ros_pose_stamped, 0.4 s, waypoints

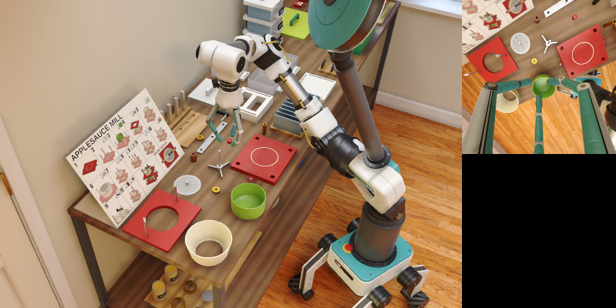R 540 -284 1051, 2 0 -100, -88 48 -2, 38, tips 0 -25 200, 22 13 200, -22 13 199. Base. Camera 1173 737 2119, -39 -61 -69, -85 53 0
pose: {position: {x: 0.5398, y: -0.2838, z: 1.0506}, orientation: {x: -0.511, y: 0.860, z: -0.004, w: 0.011}}
gripper: {position: 0.0380}
thumb: {thumb_x: 0.0000, thumb_y: -0.0252, thumb_z: 0.1995}
index: {index_x: 0.0218, index_y: 0.0131, index_z: 0.1999}
middle: {middle_x: -0.0221, middle_y: 0.0127, middle_z: 0.1994}
base: {forward: 0.0000, left: 0.0000, turn_left: 0.000}

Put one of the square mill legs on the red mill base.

pose: {position: {x: 0.5405, y: -0.4518, z: 1.0635}, orientation: {x: -0.585, y: 0.810, z: -0.025, w: 0.026}}
thumb: {thumb_x: 0.0000, thumb_y: -0.0253, thumb_z: 0.1995}
index: {index_x: 0.0216, index_y: 0.0131, index_z: 0.1999}
middle: {middle_x: -0.0222, middle_y: 0.0126, middle_z: 0.1994}
